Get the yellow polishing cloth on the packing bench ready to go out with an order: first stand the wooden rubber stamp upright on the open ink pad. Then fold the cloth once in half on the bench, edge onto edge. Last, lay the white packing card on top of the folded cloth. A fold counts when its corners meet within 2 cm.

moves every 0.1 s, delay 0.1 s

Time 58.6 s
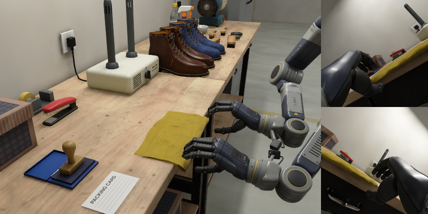C526 R543615459420550533454413519044t515517624i521577625m504576625r487576622l472578609e617596511 L522615408420550533546587481044t515483624i521424626m504424625r487423622l473421609e627589431

hold
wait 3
R494500502 L495501502
R487501504 L489503504
R485501506 L486503505
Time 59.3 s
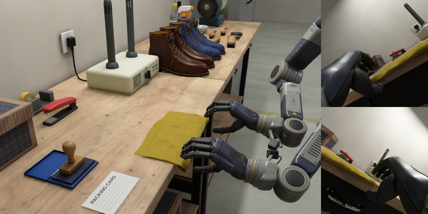C526 R540616460420550533454413519044t515517624i521577625m504576625r487576622l472578609e616596511 L519616409420550533546586481044t515483624i521424626m504424625r487423622l473421609e626590430

R485500506 L485501505
R487499506 L487500505
R490499504 L491499505
R494499502 L495499503
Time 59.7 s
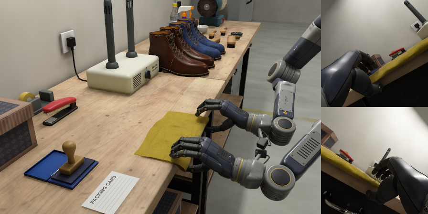C526 R534616462420550533454413519044t515517624i521577625m504576625r487576622l472578609e614594512 L513616411420550533546586481044t515483624i521424626m504424625r487423622l473421609e625592427

hold
hold
Rt500505500i500497500m500496500r500495500l500496500 Lt500495500i500505500m500504500r500505500l500503500
R502499500t500506500i500496500m500495500r500494500l500495500 L502499500t500494500i500506500m500505500l500504500
Ri500496500m500495500r500494500 Li500506500m500505500r500506500
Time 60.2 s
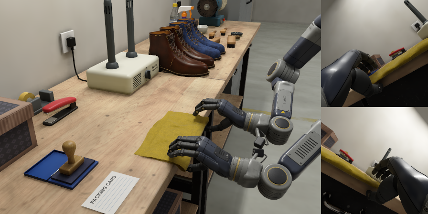C526 R533616462420550533454413519043t515518624i521576625m504576625r487576622l472578609e614594512 L513616412420550533546586481043t515482624i521425626m504424625r487424622l473422609e625592427

Rt500504500i500496500m500495500r500494500l500495500 L501499499t500496500i500506500m500505500r500506500l500504500
Rt500503500i500496500m500495500r500494500l500495500 L501499499t500496500i500506500m500505500r500506500l500504500
Rt500503500i500496500m500495500r500494500l500495500 Lt500496500i500506500m500505500r500506500l500504500
Rt500503500i500496500m500495500r500494500l500495500 Lt500496500i500506500m500505500r500506500l500505500
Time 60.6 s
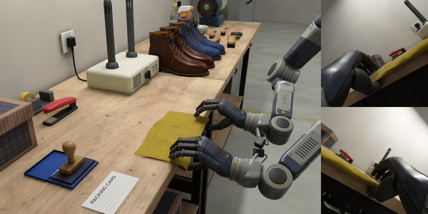C526 R534615462420550533454413519030t515525624i521570625m504568625r487566622l472570609e614594512 L513616411420550533546586481028t515475624i521434626m504432625r488433622l472428609e625592427

Rt500504500i500496500m500495500r500494500l501495500 Lt500496500i500506500m500505500r500506500l500505500
Rt500504500i500496500m500495500r500494500l501494500 Lt500496500i500506500m500505500r500506500l500505500
Rt500504500i500496500m500495500r500494500l500494500 Lt500495500i500507500m500505500r500506500l500505500
Rt500504500i500496500m500495500r500494499l500495500 Lt500496500i500507500m500505500r500506500l500506500
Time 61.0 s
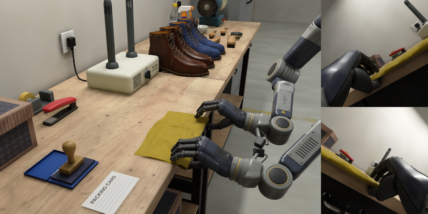C526 R534616462420550533454413519020t515529624i521565625m504562625r487559622l473564609e614594512 L513616411420550533546586481016t515471624i521441626m504438625r487440622l472433609e625592427

Rt500504500i500496500m500495500r500494499l500495500 Lt500495500i500507500m500505500r500506500l500506500
Rt500499500i500496500m500495500r500495500l500494500 Lt500495500i500508499m500505500r500506500l500506500
Ri500496500m500495500r500495500l500495500 Lt500495500i500509498m500506500r500506499l500506500
Ri500496500m500495500r500495500l500494500 Lt500495500i500506498m500506500r500506499l500506500
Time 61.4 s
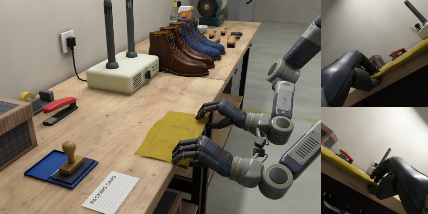C526 R534615462420550533454413519013t515531624i521561625m504556626r487552622l472557609e614594512 L513615411420550533546587481006t515465625i521445627m504444626r487447622l472441610e625592427

Ri500496500m500494500r500495500l500494500 Lt500494500m500506500l500506500
Ri500496500m500494499l500494500 Lt500493499m500506499l500506500
Ri500496500m500493499 Lt500491499m500505499r501504499l501506500
Ri500496500 Lt500490499m500503498
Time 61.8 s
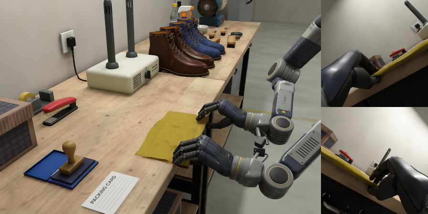C526 R534615462420550533454413519010t515529624i521556625m504552626r487549623l472550610e614594512 L513615411420550533546587481002t515463625i521447626m504447627r487450622l472448610e625592427

Ri500495500m500498499 Li500503499
Ri500495500 Lm501504498r500502499
Ri500495499 Lt502481492i499511496m501508496r501504498
Rt500504500i500498500m501496499 Lt504465485i498520492m501514494r501506497
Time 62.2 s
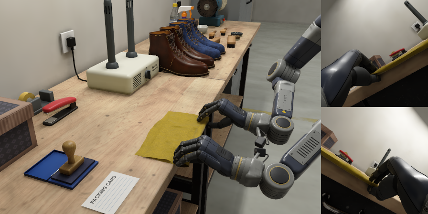C526 R534615462420549533454413519007t515529624i521551626m503552627r487549623l472549609e614594512 L514615411420550533546587480000t515461626i522447626m504447627r487450623l473451610e625592427

Rt502517496i499492497m501493497 Lt505456477i497525488m501517492r502507497
Rt503530489i498485493m501489495
Rt505536482i497479489m501485492 Li499525488r501504498
Rt504533483
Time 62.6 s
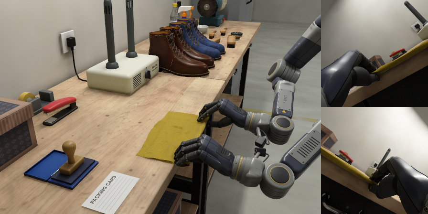C526 R534615462420549533454413519000t515537623i522550626m504550626r487548622l472549609e614594512 L514615411420550533546587480000t514459626i521447626m505448627r488454621l473451610e625592427

R499503500 L498503501
R500503500 L499502501
R501502500t504532484i497478490
R501501500i497477489 L500501501
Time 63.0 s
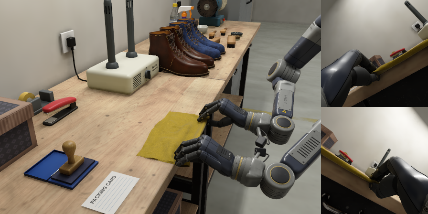C526 R534614462420549533454413519000t516539623i522551626m505550626r487547622l472549609e614594512 L514615411420550533546587480000t515459626i521447626m506448627r488455620l473451610e625592427

R502501499 L501500500
R502500499t505533483 L501499500
R503500499i497476488 L502499500
R503499499 L502498499t505463482i498522490m499514493
